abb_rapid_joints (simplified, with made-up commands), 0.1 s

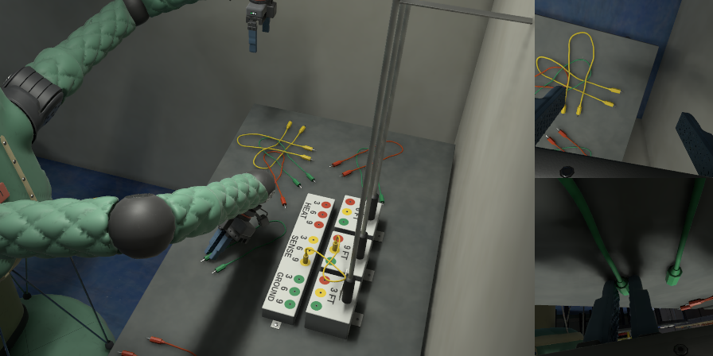R joints 105 -4 -123 89 -52 98 23, 601 137 16, -40 -59 -71, 83 -56 0, 11. L joints -32 87 59 105 94 -116 14, 539 720 302, 0 0 -100, 0 100 0, 110. Torso joints 509. Base. Camera 1032 -835 1249, -21 71 -68, 95 30 1
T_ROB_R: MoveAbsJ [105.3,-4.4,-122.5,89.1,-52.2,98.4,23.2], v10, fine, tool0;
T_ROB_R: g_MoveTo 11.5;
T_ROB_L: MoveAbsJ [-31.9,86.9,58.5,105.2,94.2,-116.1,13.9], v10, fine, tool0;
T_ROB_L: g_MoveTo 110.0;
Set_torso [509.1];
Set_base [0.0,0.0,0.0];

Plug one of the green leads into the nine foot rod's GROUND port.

T_ROB_R: MoveAbsJ [106.5,-3.9,-121.9,90.0,-52.3,98.2,23.8], v60, fine, tool0;
T_ROB_R: g_MoveTo 0.0;
Set_base [-0.1,0.0,0.0];
